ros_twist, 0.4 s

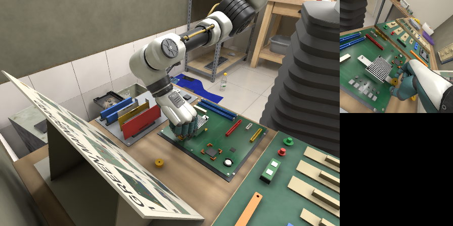R 442 -425 29, 0 0 -100, 24 97 0, 17, tips 15 25 124, 15 69 126, 7 43 74, -10 40 66, -21 39 59. Base. Camera 848 -298 441, -72 -29 -62, -38 92 1

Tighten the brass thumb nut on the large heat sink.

twist: {linear: {x: 0.000, y: 0.001, z: 0.000}, angular: {x: 0.00, y: 0.00, z: 0.00}}
gripper: {position: 0.010}
thumb: {thumb_x: 0.000, thumb_y: 0.010, thumb_z: 0.002}
index: {index_x: 0.000, index_y: -0.014, index_z: 0.000}
middle: {middle_x: 0.000, middle_y: 0.000, middle_z: 0.000}
ring: {ring_x: 0.000, ring_y: 0.000, ring_z: 0.000}
little: {little_x: 0.000, little_y: 0.000, little_z: 0.000}
cmd_vel: {linear: {x: 0.000, y: 0.000}, angular: {z: 0.000}}
